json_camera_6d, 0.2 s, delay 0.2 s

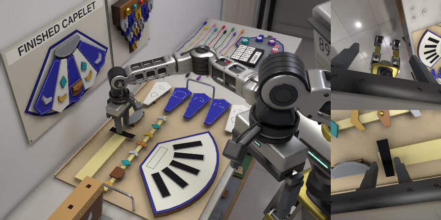R -154 59 1389, 1 78 62, -46 56 -69, 36. L 156 123 642, 0 78 63, -48 -55 68, 110. Base. Camera 1800, 0 -78 -63
{"right": {"position": [-0.154, 0.059, 1.389], "rotation": [0.890, 0.277, -0.361, -0.455, 0.558, -0.694], "gripper": 0.036}, "left": {"position": [0.156, 0.123, 0.642], "rotation": [-0.878, 0.303, -0.371, -0.479, -0.551, 0.684], "gripper": 0.110}, "base": [0.000, 0.000, 0.000]}

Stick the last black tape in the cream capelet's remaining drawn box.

{"right": {"position": [-0.159, 0.058, 1.391], "rotation": [0.883, 0.295, -0.366, -0.470, 0.555, -0.687], "gripper": 0.036}, "left": {"position": [0.156, 0.123, 0.642], "rotation": [-0.878, 0.304, -0.370, -0.479, -0.551, 0.684], "gripper": 0.110}, "base": [0.000, 0.000, 0.000]}
